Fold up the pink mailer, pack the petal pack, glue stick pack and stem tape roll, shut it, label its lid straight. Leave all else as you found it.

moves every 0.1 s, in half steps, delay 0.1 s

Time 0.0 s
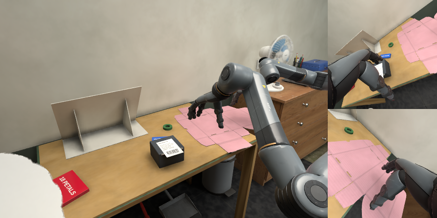C524 R602613506499600500436499577096t517487622i529606624m506607625r482607621e703585512 L539592425501600500563499423096t517513622i529394624m506393625r482393621e572593333

hold
R500496500 L500496500
R500486500e500486500 L500486500e500486500
R500474500e500472500 L500474500e500472500
R502462499e500462500 L502460499e500462500
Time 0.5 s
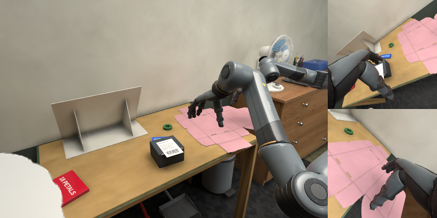C524 R602611506499600500436499577096t517487622i529606624m506607625r482607621e703583512 L539590425501600500563499423096t517513622i529394624m506393625r482393621e572592333

R502452499e500456500 L502452499e498456501
R500448500e500454500 L500448500e497452502
R501454502e500458500 L500454500e498456501
R501460502e500460500 L500458500e500460500
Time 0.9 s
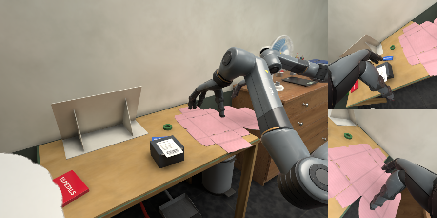C524 R602601505499600500436499577096t517487622i529606624m506607625r482607621e703574512 L539579425501600500563499423096t517513622i529394624m506393625r482393621e572583333

R500460500e500460500 L500460500e500460500
R500462500e500460500 L500462500e500462500
R500464500e500462500 L500464500e500464500
R500466500e500466500 L500466500e500466500
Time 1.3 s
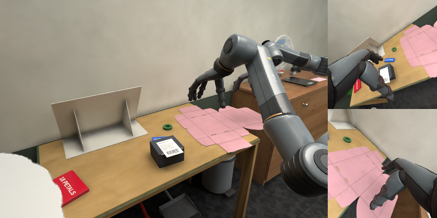C524 R602593506499600500436499577096t517487622i529606624m506607625r482607621e703566512 L539571425501600500563499423096t517513622i529394624m506393625r482393621e572574333

R500466500e500468500 L500466500e500466500
R500464500e500466500 L500464500e500464500
R500462500e500464500 L500462500e500464500
R500464500e500462500 L502464499e502464499
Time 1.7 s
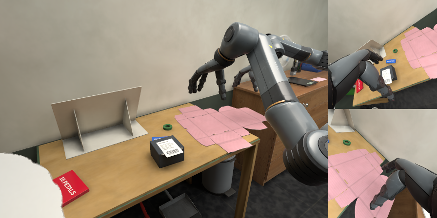C524 R602585506499600500436499577096t517487622i529606624m506607625r482607621e703558512 L539563425501600500563499423096t517513622i529394624m506393625r482393621e572566333

R502462499e500460500 L502462499e502462499
R502460499e500460500 L500460500e500460500
R500466500e500464500 L500466500e502464499
R500478500e502472499 L500480500e503474498
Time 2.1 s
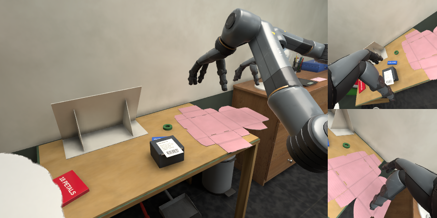C524 R602577506499600500436499577096t517487622i529606624m506607625r482607621e703550512 L539555425501600500563499423096t517513622i529394624m506393625r482393621e572558333

L500492500e503486498
hold
hold
hold
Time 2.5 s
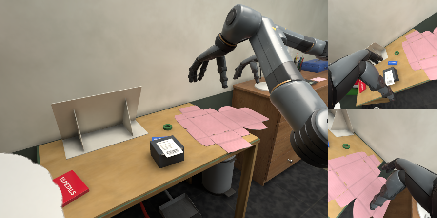C524 R602575506499600500436499577096t517487622i529606624m506607625r482607621e703546512 L539553425501600500563499423096t517513622i529394624m506393625r482393621e572555333

hold
B501500502
B508500513
B519501530
R494502501 B529501546
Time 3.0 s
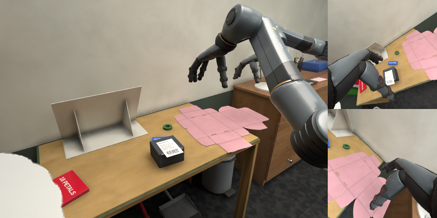C524 R599574505499600500435499576096t517487622i529606624m506607625r482607621e696546515 L538553423500600500565500424096t517513622i529394624m506393625r482393621e572555331

L489506502 B531501548
B525501537
B513500520
L512492497
